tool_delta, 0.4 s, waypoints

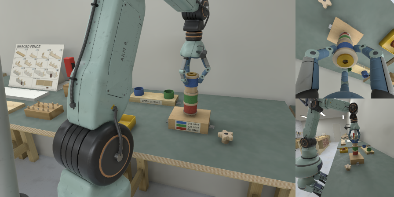R 162 253 760, 0 100 0, -94 -1 34, 48, tips 0 -31 146, 28 16 147, -28 16 147. Base. Camera 458, -2 40 92, 100 5 0

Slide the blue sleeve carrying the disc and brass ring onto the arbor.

R500500506500500500485t500507498i490495496m509493496
